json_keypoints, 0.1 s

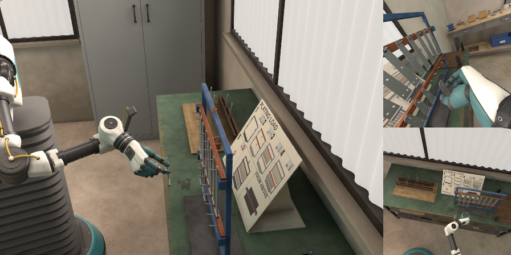R 474 -601 971, 80 -25 -55, -29 -96 1, 10, tips 16 29 124, 15 64 125, 7 44 68, -10 41 60, -21 40 54. Base. Camera 188 -1567 1681, 32 81 -49, 92 -38 -3
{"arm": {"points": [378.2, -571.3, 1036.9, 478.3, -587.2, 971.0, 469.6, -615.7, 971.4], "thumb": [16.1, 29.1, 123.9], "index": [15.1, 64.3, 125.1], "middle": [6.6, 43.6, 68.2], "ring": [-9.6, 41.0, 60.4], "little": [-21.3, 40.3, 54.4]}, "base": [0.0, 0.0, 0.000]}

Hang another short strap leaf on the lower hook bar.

{"arm": {"points": [393.7, -593.4, 1020.7, 492.3, -614.0, 954.8, 486.5, -633.1, 955.0], "thumb": [15.1, 33.1, 122.9], "index": [15.3, 59.7, 124.3], "middle": [6.6, 43.6, 68.1], "ring": [-9.8, 41.5, 61.2], "little": [-21.0, 40.3, 54.2]}, "base": [-0.1, -0.1, 0.000]}
